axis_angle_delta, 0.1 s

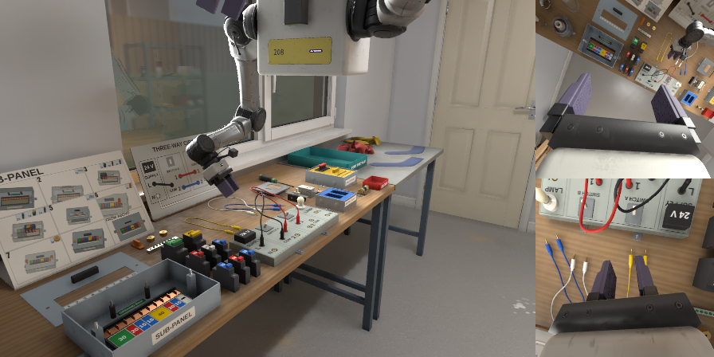R 169 -202 939, -17 59 -79, 96 28 1, 32. L 467 40 1446, 12 -43 -89, -96 -27 0, 94. Base. Camera 1057 553 1336, -79 -54 -29, -56 83 0

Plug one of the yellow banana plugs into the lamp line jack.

right position: 0.7 -1.1 -3.6; rotation: 0.93 0.24 -0.26 9.1
left position: 0.0 0.0 0.0
base: 0.0 0.0 0.0
